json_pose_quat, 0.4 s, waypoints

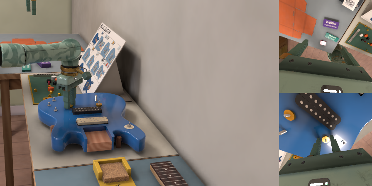R 436 -496 69, 0 1 -100, -76 -65 -1, 30. L 489 320 293, 0 0 -100, 0 -100 0, 110. Base. Camera -8 -1820 627, 46 82 -34, 88 -47 7
{"right": {"position": [0.436, -0.496, 0.069], "rotation": [0.004, -0.908, 0.419, 0.001], "gripper": 0.030}, "left": {"position": [0.489, 0.320, 0.293], "rotation": [0.000, 1.000, 0.001, -0.001], "gripper": 0.110}, "base": [0.000, 0.000, 0.000]}

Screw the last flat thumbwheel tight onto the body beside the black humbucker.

{"right": {"position": [0.436, -0.496, 0.068], "rotation": [0.003, -0.998, -0.064, 0.003]}, "left": {"position": [0.490, 0.320, 0.292]}}
